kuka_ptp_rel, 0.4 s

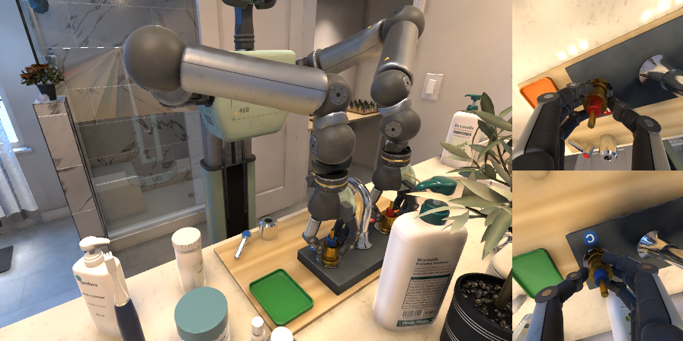R joints 106 25 -110 95 -70 14 83, 558 -97 82, 2 9 -100, 21 97 9, 30, tips 0 -21 144, 23 16 145, 0 27 147, -23 15 145. L joints 117 14 -127 95 -62 21 -130, 558 108 82, 3 9 -100, -46 -88 -9, 30, tips 0 22 145, 23 -15 145, 0 -26 147, -23 -15 145. Torso joints 756. Base. Camera 863 -468 467, -77 48 -41, 53 85 -1

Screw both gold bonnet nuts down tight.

R: PTP_REL {A1 0.35, A2 -0.45, A3 -0.45, A4 1.70, A5 -0.01, A6 -2.67, A7 31.62}
R: GRIP(14.9)
R: SET_thumb({thumb_x 0.0, thumb_y -1.1, thumb_z 0.9})
R: SET_ring({ring_x 0.0, ring_y -1.4, ring_z -0.2})
L: PTP_REL {A1 2.79, A2 0.17, A3 -3.90, A4 3.22, A5 6.37, A6 -0.67, A7 -26.96}
L: GRIP(15.1)
SET_torso({t1 1.4})
